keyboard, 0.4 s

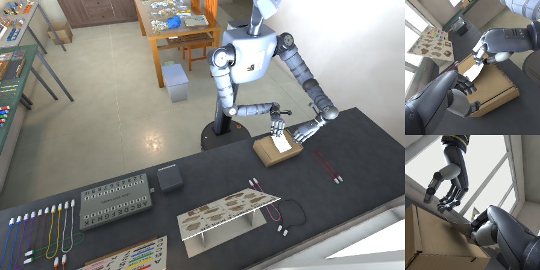R 488 897 684, -15 56 -82, -5 -83 -56, 0, tips 16 42 123, 21 53 125, 5 53 125, -12 48 121, -27 51 109. L 597 892 660, 0 100 1, 92 0 40, 24, tips 15 -28 124, 21 -66 125, 4 -67 125, -12 -68 122, -27 -69 109. Base. Camera 1012, 2 80 60, 100 -2 0

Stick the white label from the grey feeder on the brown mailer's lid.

R> a2 f4 w1 i2 j1 L> a73 f16 s31
